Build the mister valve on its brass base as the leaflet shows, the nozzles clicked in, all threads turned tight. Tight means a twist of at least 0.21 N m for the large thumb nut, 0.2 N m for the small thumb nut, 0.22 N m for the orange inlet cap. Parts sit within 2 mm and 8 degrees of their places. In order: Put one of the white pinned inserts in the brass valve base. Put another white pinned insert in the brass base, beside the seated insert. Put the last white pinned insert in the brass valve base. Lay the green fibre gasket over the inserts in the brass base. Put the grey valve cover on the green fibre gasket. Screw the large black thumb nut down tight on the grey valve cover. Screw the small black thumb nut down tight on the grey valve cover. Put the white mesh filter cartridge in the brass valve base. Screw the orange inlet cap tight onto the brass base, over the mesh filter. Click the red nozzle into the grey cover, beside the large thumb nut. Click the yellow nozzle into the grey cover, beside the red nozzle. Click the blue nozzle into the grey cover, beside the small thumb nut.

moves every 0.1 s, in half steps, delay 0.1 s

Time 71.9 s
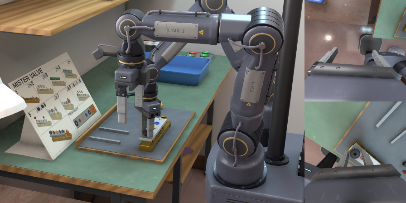C522 R497693655500600500436500577041e549581678 L486632552500600500532500595110e563573537

R502500501500378500500
R503498499500378500500
R504498500500376500500
R504500502500378500500
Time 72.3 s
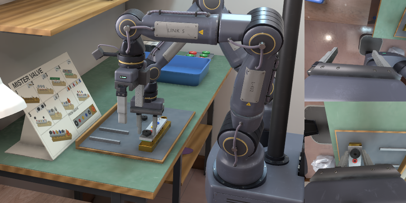C522 R497693655500600500401500511041e548583684 L486632552500600500532500595110e563573537

R502500501500378500500
R502500501500376500500
R502498501500376500500
R502498501500376500500
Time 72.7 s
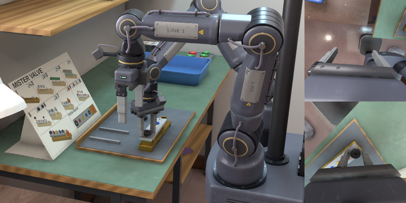C522 R497693655500600500427500431041e547587692 L486632552500600500532500595110e563573537

R502498501500376500500
R502500501500378500500e496520526
R503500499500384500485
R503500499499416502500
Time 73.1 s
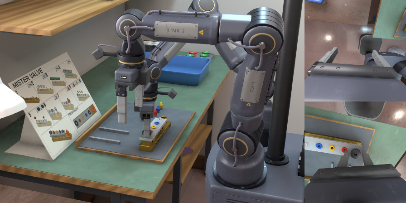C522 R497693655500600500506500400041e546591698 L486632552500600500532500595110e563573537

R502498501500456500500
R502498501500484500500
R500498500500504500500
R502500501500550500500
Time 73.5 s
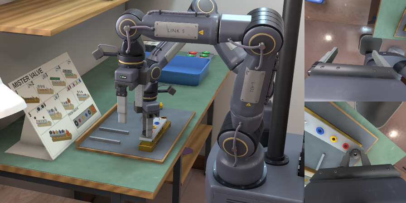C522 R497693655500600500534500406031e545594701 L486632552500600500532500595110e563573537

R502500501500596500500
R502500501500620500500
R502500501500626500500
R502500501500626500500
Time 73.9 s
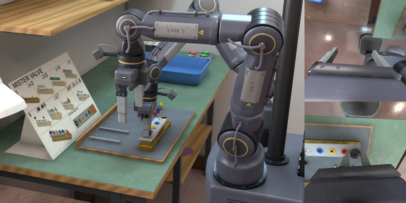C522 R497693655500600500471500404030e546590697 L487632552500600500532500595110e563573537

R502500501500628500500
R501500503500628500500
R501500503502628501500
R503500503502630501500
